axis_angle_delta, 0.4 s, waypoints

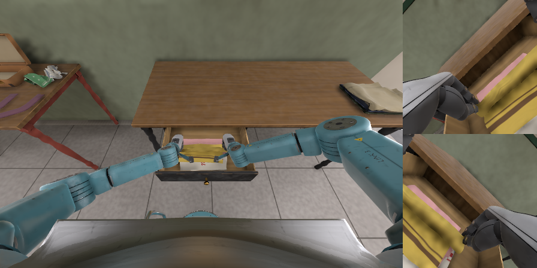R 487 -128 764, 18 0 -98, 98 1 18, 0, tips 14 42 123, 22 50 125, 5 42 122. L 484 110 763, 18 0 -98, -98 -1 -18, 0, tips 14 -37 124, 21 -47 125, 5 -46 123. Base. Head 0 55. Camera 125 0 1399, 57 0 -82, 0 -100 0

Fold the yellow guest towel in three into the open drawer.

right position: -1.2 0.0 -1.5; rotation: -0.17 0.99 0.02 2.2; gripper: 0.0; thumb: 0.6 3.4 -1.9; index: -0.4 -2.5 -1.4; middle: 0.0 -0.7 -0.4
left position: -1.2 0.0 -1.4; rotation: 0.02 1.00 0.02 2.1; thumb: 0.6 -3.6 -1.9; index: -0.4 2.5 -1.5; middle: 0.0 0.8 -0.4
base: 0.0 0.0 0.0
